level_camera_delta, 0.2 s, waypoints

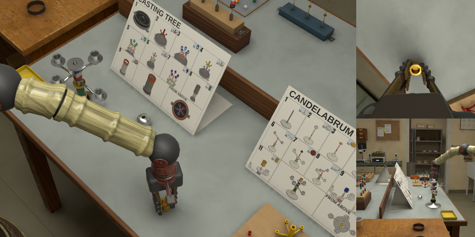R -24 1354 755, 1 100 1, 97 -1 26, 27. Camera 1382, 1 78 62, 100 -1 0

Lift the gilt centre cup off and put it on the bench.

R500501500500499500516
